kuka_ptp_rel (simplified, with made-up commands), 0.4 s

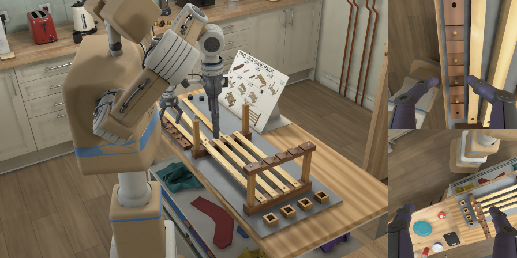R joints 144 28 -100 117 -83 50 87, 283 -200 526, 0 0 -100, 0 100 0, 126, tips 0 -74 146, 0 74 147. L joints 73 89 -132 103 -32 -12 -58, 141 538 83, 0 0 -100, 91 42 0, 48, tips 0 33 145, 0 -32 146. Torso joints 750. Base. Camera 194 -1259 1161, 3 85 -53, 100 -6 -5

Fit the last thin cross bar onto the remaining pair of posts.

R: PTP_REL {A1 0.10, A2 0.08, A3 0.12, A4 0.14, A5 -0.03, A6 0.10, A7 0.12}
L: PTP_REL {A1 -12.85, A2 -6.75, A3 5.50, A4 -6.52, A5 7.51, A6 1.57, A7 1.68}
L: GRIP(44.2)
L: SET_thumb({thumb_x 0.0, thumb_y 2.1, thumb_z 1.0})
L: SET_index({index_x 0.0, index_y -4.2, index_z 1.1})
